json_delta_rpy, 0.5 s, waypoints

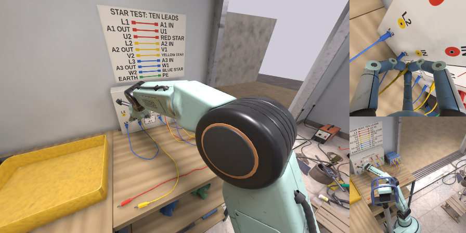R 688 125 985, 70 -1 -71, 34 -87 35, 8, tips 0 -13 133, 8 4 132, -12 7 133. Base. Head -24 30. Camera 101 173 1307, 79 -35 -51, -41 -91 0

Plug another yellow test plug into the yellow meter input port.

{"arm": {"position": {"x": 1.9, "y": 0.0, "z": -0.4}, "rotation": {"roll": -0.1, "pitch": -0.4, "yaw": 0.5}, "grip": 0.00, "thumb": {"thumb_x": 0.0, "thumb_y": 3.4, "thumb_z": -2.4}, "index": {"index_x": -0.8, "index_y": -0.6, "index_z": -0.2}, "middle": {"middle_x": 4.0, "middle_y": -4.0, "middle_z": -3.0}}, "base": {"forward": 0.2, "left": 0.3, "turn_left": 0.0}, "head": {"pan": 0.1, "tilt": 0.0}}
